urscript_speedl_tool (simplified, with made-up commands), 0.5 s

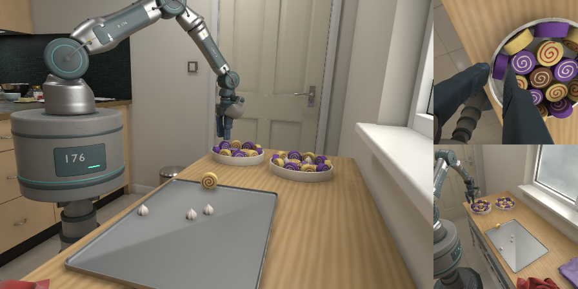R 50 257 1224, 0 100 0, 59 0 -80, 27. Base. Camera 335, 1 23 97, 100 -3 0

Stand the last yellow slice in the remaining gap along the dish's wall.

speedl(in_tool([-0.113, 0.116, -0.017, 0.00, 0.01, 0.23]), a=5)
rq_move(167)
set_base([0.000, 0.000, 0.000])
